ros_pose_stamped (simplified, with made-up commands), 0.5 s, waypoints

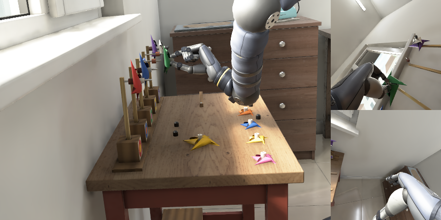R 545 -226 419, 0 0 -100, 100 0 0, 96, tips 15 -12 123, 21 106 124, 4 106 125, -13 107 122, -28 104 102. L 521 368 195, 83 56 4, -29 47 -83, 0, tips 15 -38 124, 16 -60 126, 7 -45 65, -10 -42 58, -22 -41 52. Base. Camera -214 1243 393, 64 -71 -29, -76 -65 -8
right_pose: {position: {x: 0.5449, y: -0.2259, z: 0.4189}, orientation: {x: -0.707, y: -0.707, z: 0.000, w: 0.000}}
right_gripper: {position: 0.0960}
right_thumb: {thumb_x: 0.0149, thumb_y: -0.0121, thumb_z: 0.1231}
right_index: {index_x: 0.0211, index_y: 0.1056, index_z: 0.1242}
right_middle: {middle_x: 0.0040, middle_y: 0.1063, middle_z: 0.1253}
right_ring: {ring_x: -0.0125, ring_y: 0.1067, ring_z: 0.1216}
right_little: {little_x: -0.0282, little_y: 0.1044, little_z: 0.1022}
left_pose: {position: {x: 0.5214, y: 0.3683, z: 0.1950}, orientation: {x: -0.494, y: 0.488, z: -0.139, w: 0.706}}
left_gripper: {position: 0.0000}
left_thumb: {thumb_x: 0.0152, thumb_y: -0.0383, thumb_z: 0.1245}
left_index: {index_x: 0.0163, index_y: -0.0600, index_z: 0.1255}
left_middle: {middle_x: 0.0067, middle_y: -0.0445, middle_z: 0.0648}
left_ring: {ring_x: -0.0104, ring_y: -0.0416, ring_z: 0.0578}
left_little: {little_x: -0.0216, little_y: -0.0411, little_z: 0.0523}
base: {forward: 0.0000, left: 0.0000, turn_left: 0.000}

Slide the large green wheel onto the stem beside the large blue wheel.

right_pose: {position: {x: 0.5448, y: -0.2258, z: 0.4190}, orientation: {x: -0.707, y: -0.707, z: 0.000, w: 0.000}}
right_thumb: {thumb_x: 0.0149, thumb_y: -0.0120, thumb_z: 0.1231}
left_pose: {position: {x: 0.5436, y: 0.3849, z: 0.1959}, orientation: {x: -0.502, y: 0.493, z: -0.139, w: 0.697}}
left_thumb: {thumb_x: 0.0156, thumb_y: -0.0458, thumb_z: 0.1225}
left_index: {index_x: 0.0169, index_y: -0.0524, index_z: 0.1234}
left_middle: {middle_x: 0.0066, middle_y: -0.0441, middle_z: 0.0650}
left_ring: {ring_x: -0.0106, ring_y: -0.0418, ring_z: 0.0577}
left_little: {little_x: -0.0212, little_y: -0.0412, little_z: 0.0522}
